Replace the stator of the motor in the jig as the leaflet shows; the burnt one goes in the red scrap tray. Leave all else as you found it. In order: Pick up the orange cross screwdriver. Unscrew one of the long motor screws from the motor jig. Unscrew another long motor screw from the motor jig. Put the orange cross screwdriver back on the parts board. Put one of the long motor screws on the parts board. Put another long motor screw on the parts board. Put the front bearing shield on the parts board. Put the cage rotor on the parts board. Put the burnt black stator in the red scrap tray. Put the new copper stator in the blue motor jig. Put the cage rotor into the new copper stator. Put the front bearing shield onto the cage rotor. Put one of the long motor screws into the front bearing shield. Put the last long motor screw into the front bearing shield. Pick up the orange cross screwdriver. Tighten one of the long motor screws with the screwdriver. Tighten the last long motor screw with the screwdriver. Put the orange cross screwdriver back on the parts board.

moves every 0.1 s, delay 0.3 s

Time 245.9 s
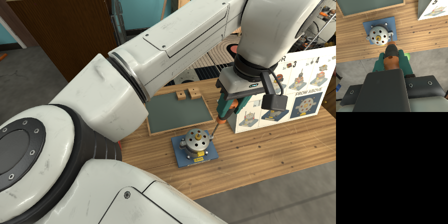C555 R539581305501600498593500536031e473538260 E488556

R501503501500464500500
R500505500500486500500
R500505500
hold
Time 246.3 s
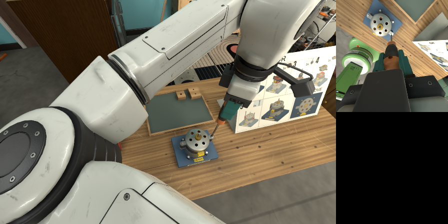C555 R540582306502600499539500592031e472539260 E488556

hold
R500504499500524500500e500499500
R499504498500548500500e500498500
R499504498500559500500
R499504499500560500500e500507500
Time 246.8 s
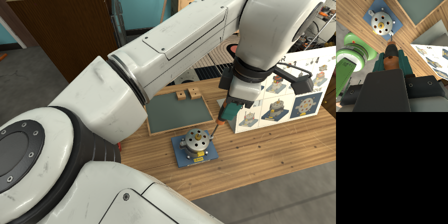C555 R540582306502600499537500593031e472538260 E488556

R498504499500561500500
R498504500500561500500
R498504500500560500500
R498504501500560500500e500497500
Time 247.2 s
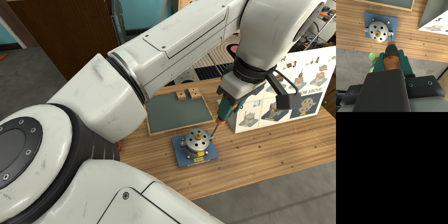C555 R539582305501600498593500536031e472539260 E488556

R498504501500561500500e499501499
R499504501500561500500e499504499
R499504501501560500500
R499504502500560500500
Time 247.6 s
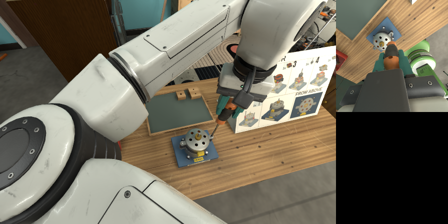C555 R538582305499600498588500453031e472538260 E488556

R500504502500560500500
R501504502500561500500
R501504502500561500500
R501504502500560499500
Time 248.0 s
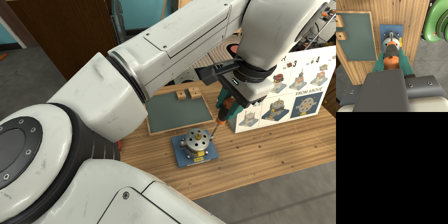C555 R538582306498600499533500406031e472538260 E488556

R501504502500560499500
R502504501500561500500
R502504501500561500500e500499499
R502504501500560500500e500499499
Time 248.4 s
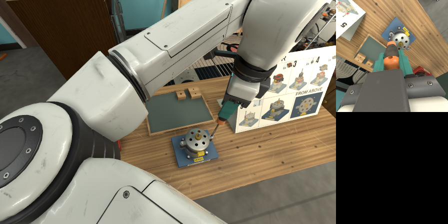C555 R538582307498600501441500419031e472538260 E488556

R502504500500560499500e499507497
R502503500500557499500
R501500500500537500500
R501498500500511500500
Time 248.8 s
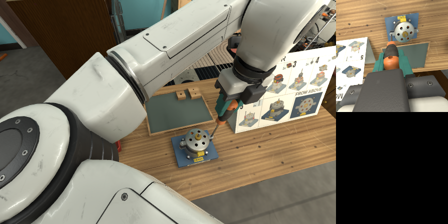C555 R539582307500600502402500481031e472537259 E488556

R500497500500479500500
R499497500500455500500
R498499500500444500500e500501500
R498499499500442500500
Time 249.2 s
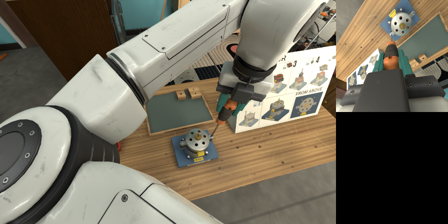C555 R539582307501600502405500532031e472538259 E488556

R498499499500441500500
R498500499500441500500e501495501
R499500498500441501500
R499499498500440501500e499495501
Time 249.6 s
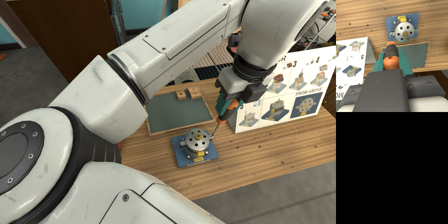C555 R538581307500600502413501452031e473540259 E488556

R500500498500440500500
R500499498500441500500
R501499498500441500500e501504501
R501500498500441500500e500497500
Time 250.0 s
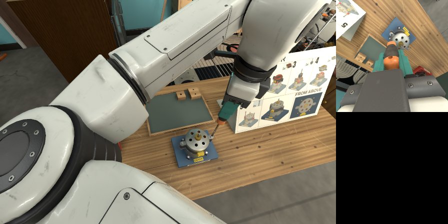C555 R538582306498600501469500405031e472538260 E488556

R501500498500441500500e498493499
R501500498500441500500
R502500498500441500500
R502499499500441500500e502503501
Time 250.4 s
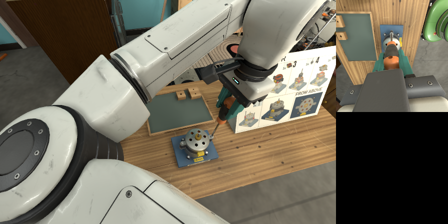C555 R538582306498600499561500420031e473538260 E488556

R502499500500441500500
R502499500500440500500e498496498
R502500500500440499500e497494497
R502499501500441500500
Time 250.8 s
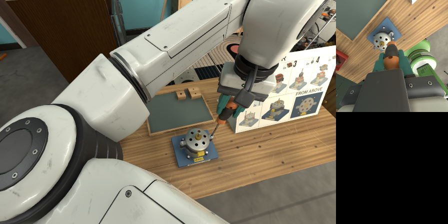C555 R539582305499600498600501493031e473540260 E488556

R502500501500441500500
R502500501500445500500e500502499
R501503500500464500500
R500506500
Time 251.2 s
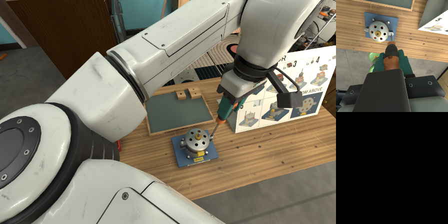C555 R539581305501600498577500563031e472538260 E488556

R500505500
R500504500500500500500
hold
hold
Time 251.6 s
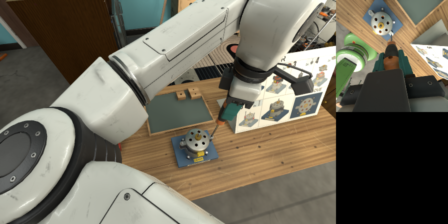C555 R540582306502600499534500594031e472539260 E488556

R499504499500524500500
R499504499500548500500
R499504499500559500500e498498499
R498504499500560500500e500497500
R498504499500561500500e500497500
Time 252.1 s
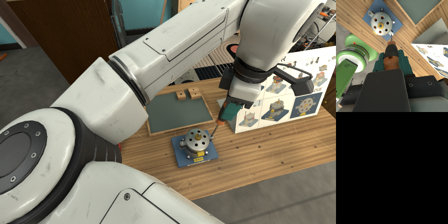C555 R540582305502600499554500584031e472539260 E488556

R498504499500561500500e501505500
R498504500500560500500
R498504501500560500500
R498504501500561500500
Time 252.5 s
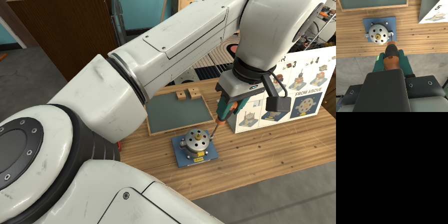C555 R539583305501600498597500526031e472538260 E488556

R498504501500561500500e499497499
R499504502500560500500e499503499
R499504502500560500500
R500504502500561500500
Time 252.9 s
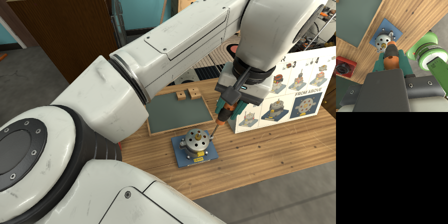C555 R538583305498600498576500435031e472538260 E488556

R500504502500561500500
R501504502500560500500e498498498
R501504502500560500500e499504498
R501504502500561499500
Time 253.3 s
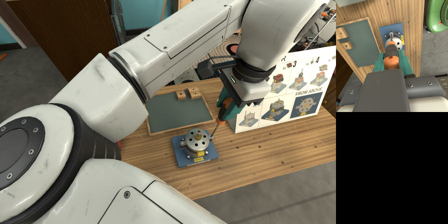C555 R538582306497600500512500401031e472538260 E488556

R501504502500561499500
R502504501500560500500
R503504500500560500500e498498498
R502504500500560500500
